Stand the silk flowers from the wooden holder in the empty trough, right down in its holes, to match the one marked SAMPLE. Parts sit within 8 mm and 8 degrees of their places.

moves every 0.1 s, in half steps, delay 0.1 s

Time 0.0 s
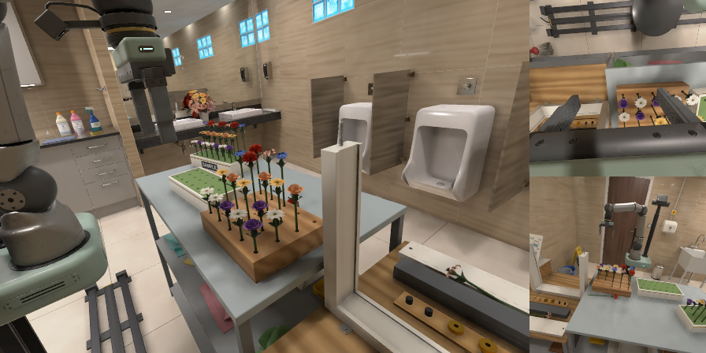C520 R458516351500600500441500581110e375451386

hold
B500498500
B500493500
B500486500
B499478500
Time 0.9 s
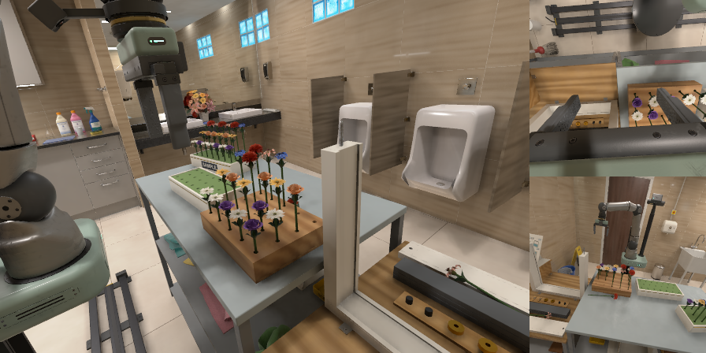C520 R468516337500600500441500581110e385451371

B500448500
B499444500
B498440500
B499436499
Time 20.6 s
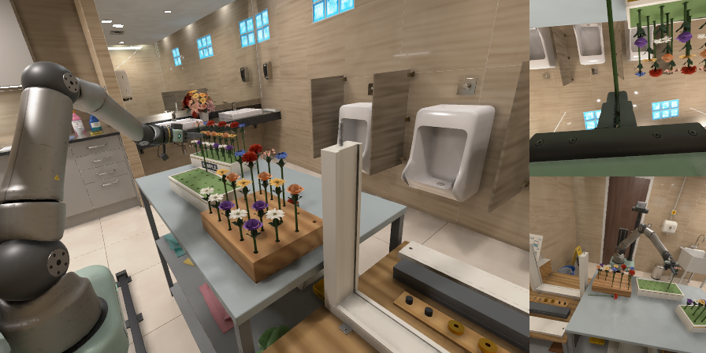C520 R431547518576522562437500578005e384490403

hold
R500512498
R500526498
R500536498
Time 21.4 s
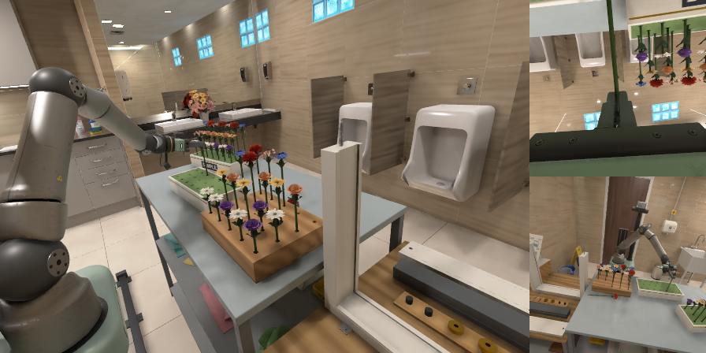C520 R431559517576522562437500578005e384494408

R500522500
R500510500
hold
hold
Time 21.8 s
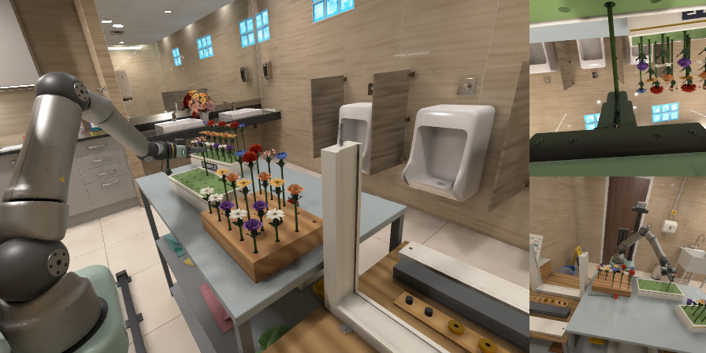C520 R431563517576522562437500578005e384495409

R500500500500500500524
hold
hold
hold
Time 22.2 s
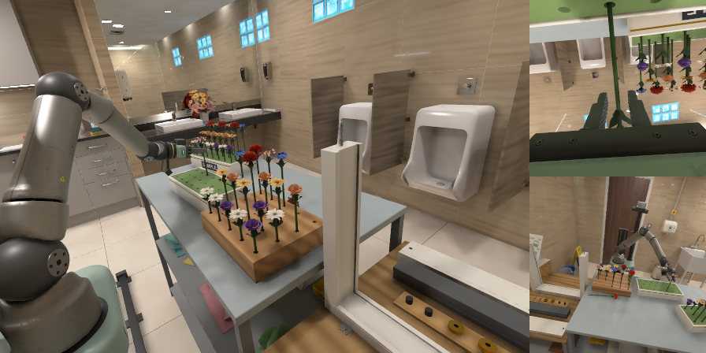C520 R431563517576522562437500578029e384495409

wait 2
R487496489
R474492478500502500500
R471490470500506502500
R477490466500510504500
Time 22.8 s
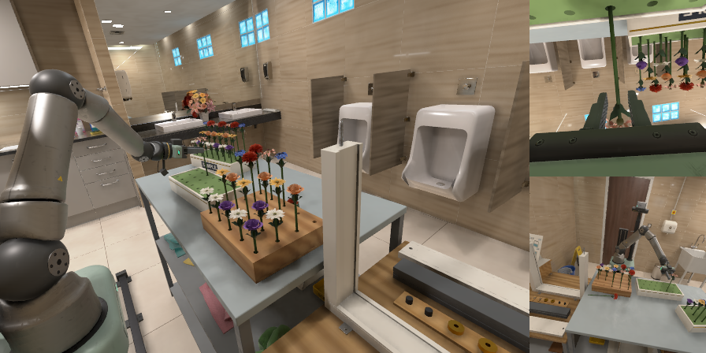C520 R427561513577522560438499579029e382493406

R486490459501520506500
R494488454501530510500
R502490456501534512500
R508492453503536512500
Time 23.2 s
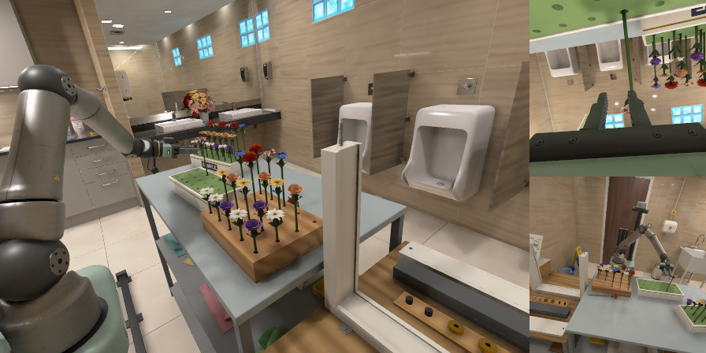C520 R425559504585527544455495589029e380491404

R518494454503536512500
R530496453501534512500
R544500454501534512500
R556504453503536512500
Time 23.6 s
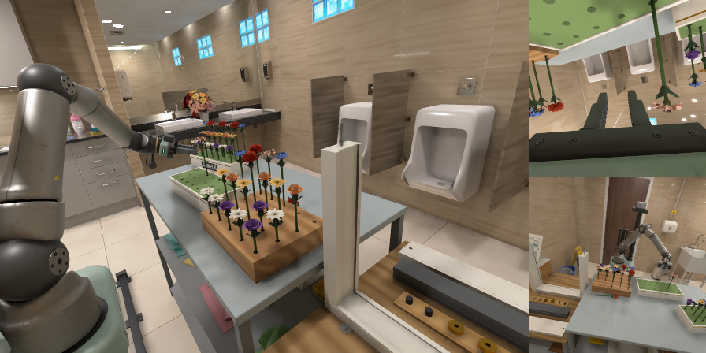C520 R432558493591535521481490598029e382490403

R568508454503536512500
R578508453501534512500
R586512455501534514500
R589516456503534514500
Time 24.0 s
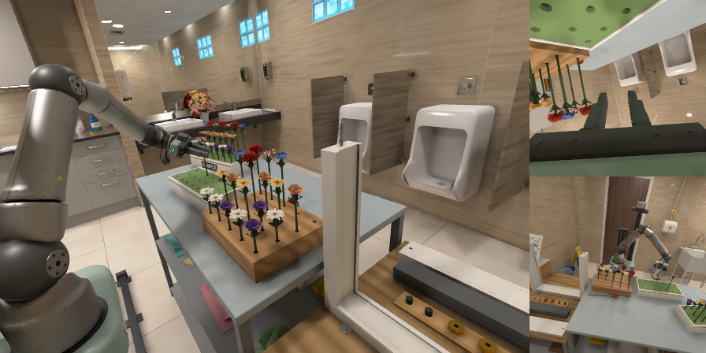C520 R448560483590544497509488599029e388491405

R585518461503534512500
R577518463503534512500
R568520468503534512500
R560522471501534512500
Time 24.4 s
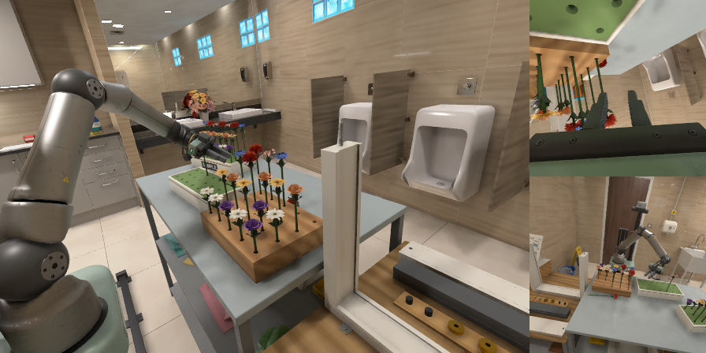C520 R466564474582552476536488593029e396496409

R552522474501536510500
R548524476503536510500
R540526479503534510500
R535526481501534510500
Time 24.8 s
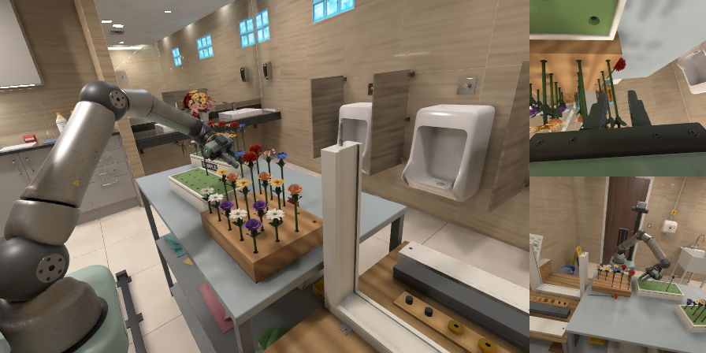C520 R476570469568559456560490579029e405504416

R531526483501534510500
R529528484501534510500
R527530484501536510500
R527530486501534510500
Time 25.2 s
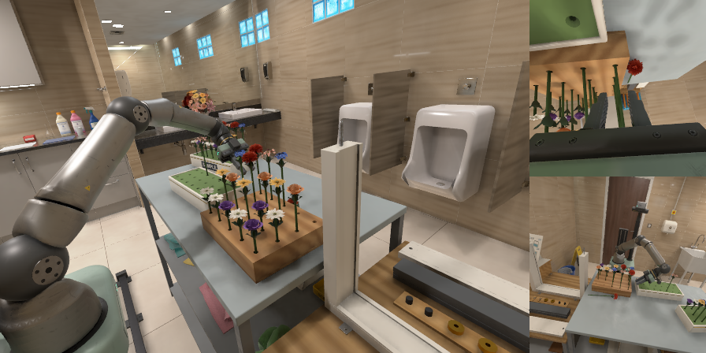C520 R482576465549564440580495560029e415515422

R529530484501532510500
R526530480503528508500
R522532474501518506500
R518530470500508502500
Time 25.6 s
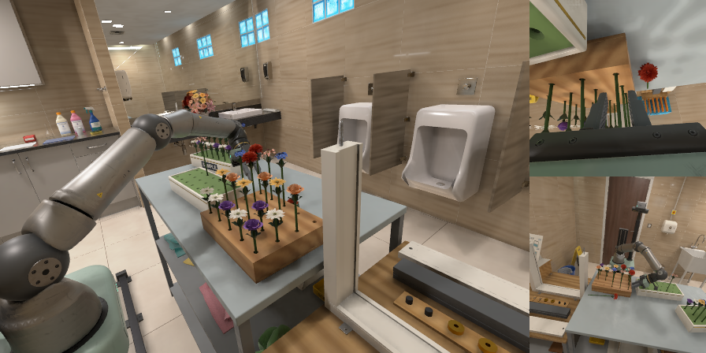C520 R488583461532567433590500543029e424525424

R514528473
R510522477
R505512488
R502504496
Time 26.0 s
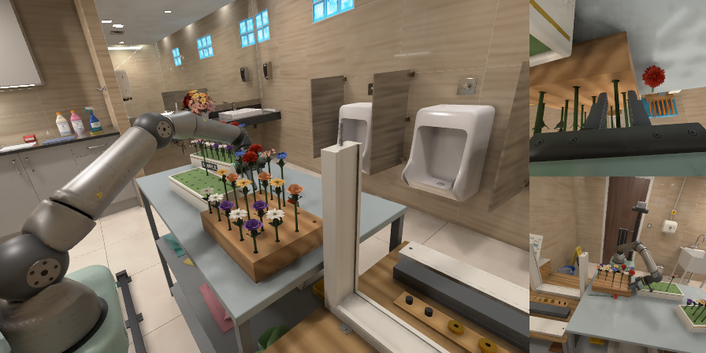C520 R490587456531567433591500542029e425523422

hold
hold
R500500500500500500471
hold
hold
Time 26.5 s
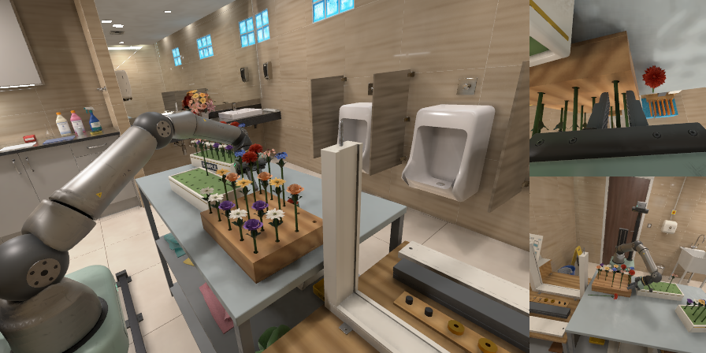C520 R490587456531567433591500542005e425523422

hold
hold
hold
R502486502
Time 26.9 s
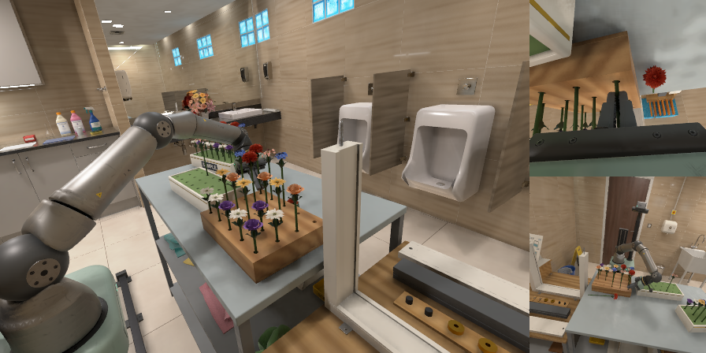C520 R490587456531567432591500542005e425523422

R502470502
R502456500
R502452500
R500446502
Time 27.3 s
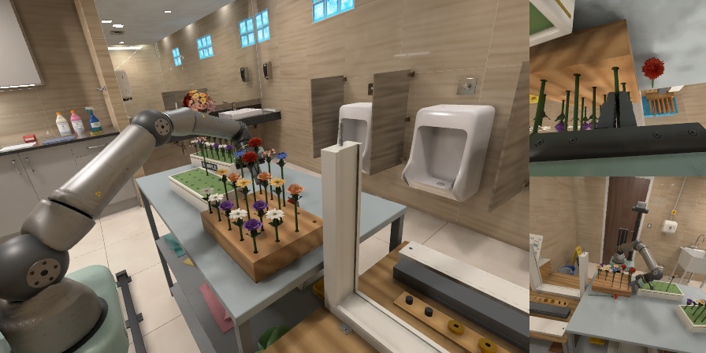C520 R490579456530567433591501542005e424521421

R498444502
R482444506500494500500
R463444511500484502500
R437448519502474502500
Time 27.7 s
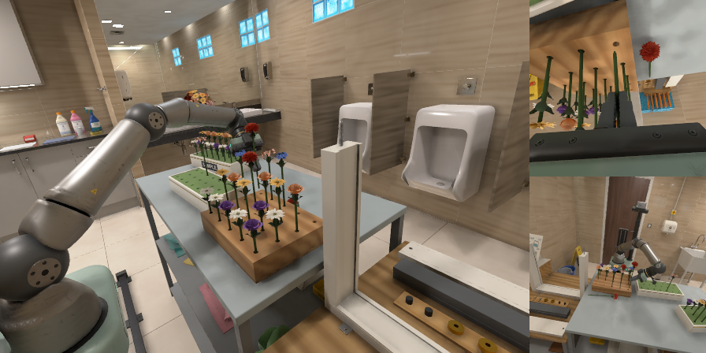C520 R486567457534567435588501547005e420514418

R420454527502468502500
R411462536502466500500
R411472542500466500500e448458476
R410478548500466502500
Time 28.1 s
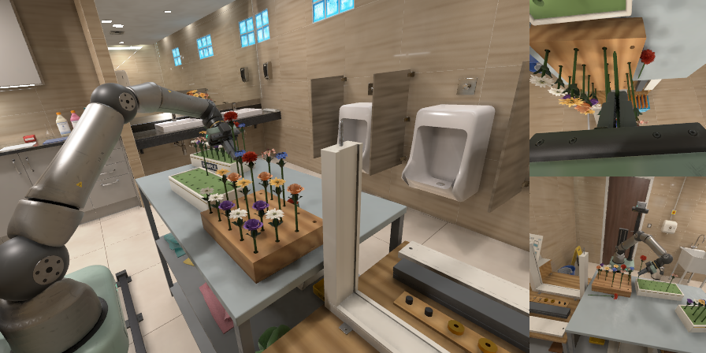C520 R468558465550568447573500568005e407502413

R410484552500464502500
R410488556500464500500
R411490558500466498500
R413492562500466498500
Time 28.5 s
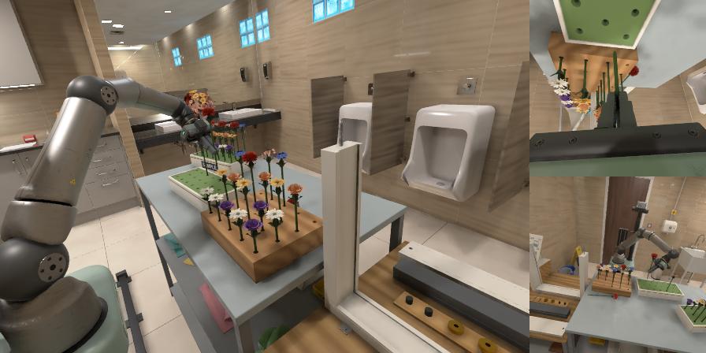C520 R448555477562568462552500585005e396498412

R413494564500464500500
R417498567500464500500
R422502573500464498500
R431510582500464498500
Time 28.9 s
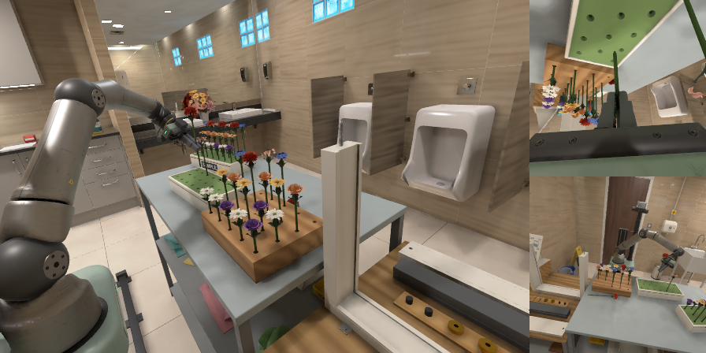C520 R429555492571568480527500596005e388500415

R443518589500464500500
R466528595500468500500
R488538599502472498500
R506548598502476498500
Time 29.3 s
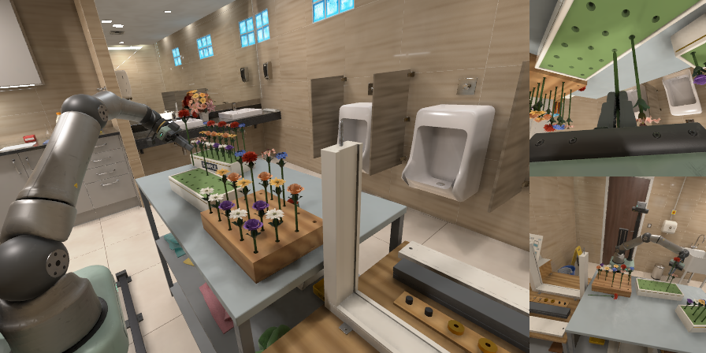C520 R421560513574567498503500600005e384512425

R513550587500480500500
R513544559500486500500
R509534531
R505518512502496500500
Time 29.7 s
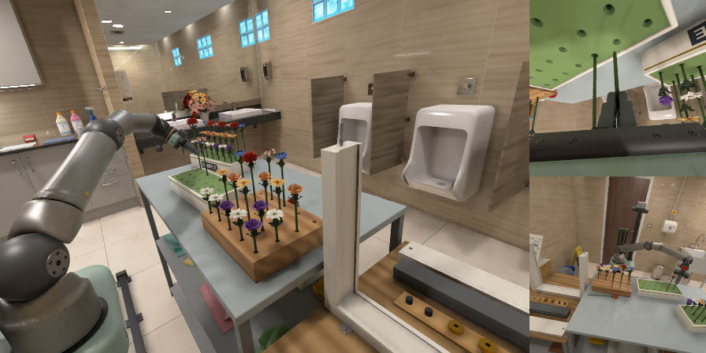C520 R423570527574567505492501600005e384527433

R502508504
hold
hold
hold
hold
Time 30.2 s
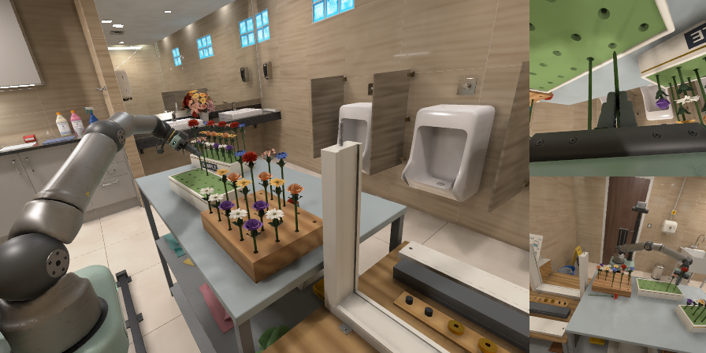C520 R423571527574567506491500600005e384526433

R500512500
R498524498
R498536498
R500542500
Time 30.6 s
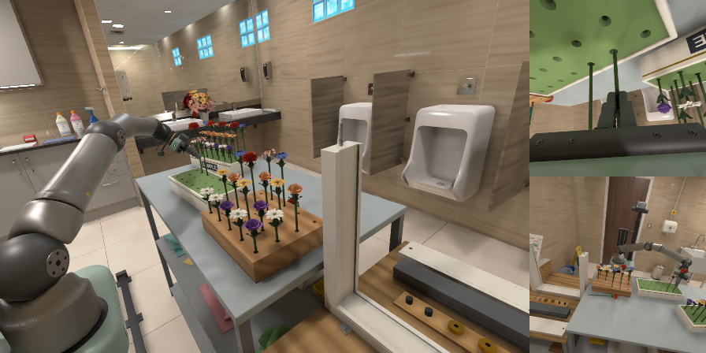C520 R423575527574567506491500600005e384526433

R500546502
R500542502e506512505
R500532500
R502524500
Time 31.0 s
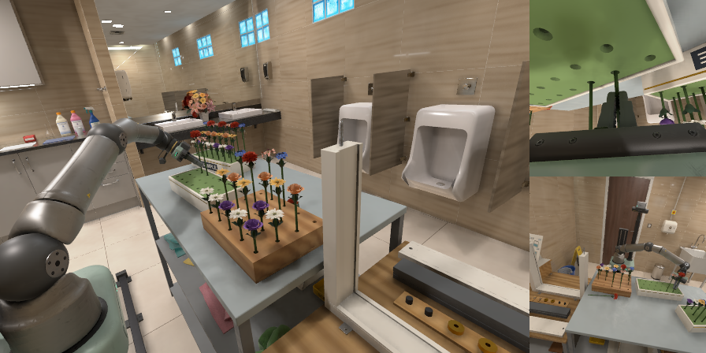C520 R423584527573568506491500600005e385528434

R500512502
hold
hold
R502500502502500498523
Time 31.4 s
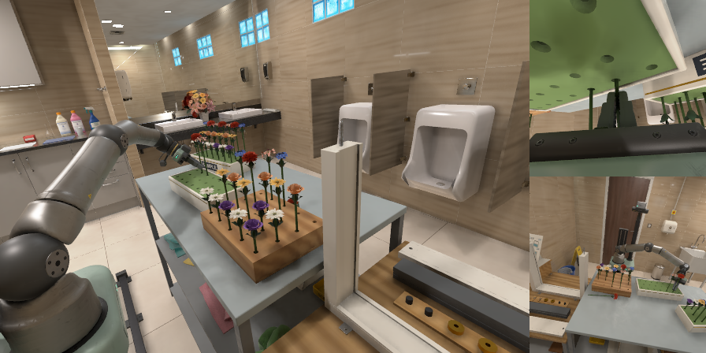C520 R423585527574567506491501600005e385529435

hold
R500500500500500500500
hold
hold
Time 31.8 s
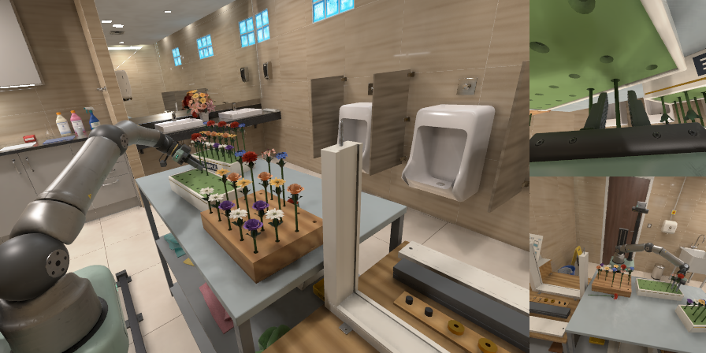C520 R423586527574567506491500600028e385529435

hold
R488488499
R476476496
R469468491500504500500
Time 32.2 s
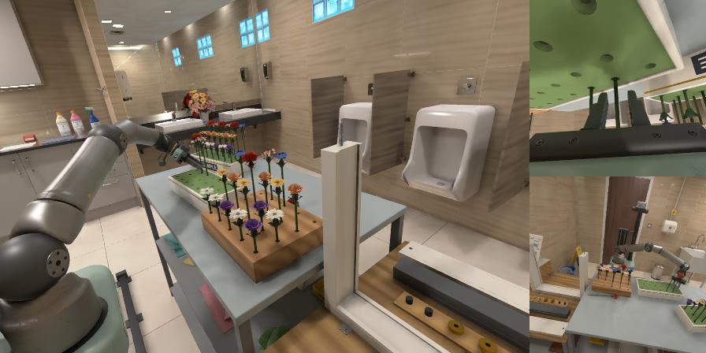C520 R420583527574567506491500600028e383528434

R472466480500508502500
R480454454500516502500
R490442427500526502500
R506446411500534504500
